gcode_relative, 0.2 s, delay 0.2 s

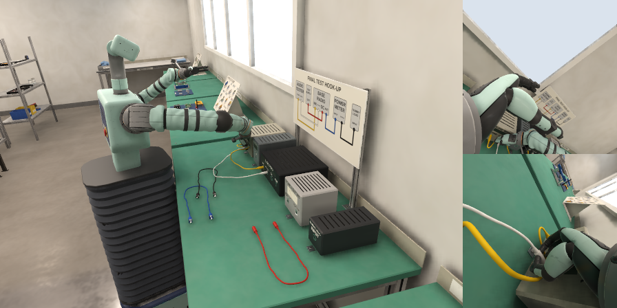R 594 -54 887, 23 -4 -97, 20 98 0, 0, tips 15 30 90, 15 50 91, 5 37 61. L 468 195 1311, -2 -98 18, -100 2 3, 81, tips 13 10 103, 18 -89 104, 3 -89 105. Base. Camera -135 -1375 1553, 40 82 -42, 88 -46 -7

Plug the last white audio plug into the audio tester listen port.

T1 G91 G1 X1.5 Y-2.0 Z-1.9 A0.0 B0.0 C0.0 S0.2
T1 M100 (index) 0.6 -1.1 -0.8
T1 M100 (middle) 0.0 0.0 -0.9
T2 G91 G1 X-0.4 Y-0.1 Z0.2
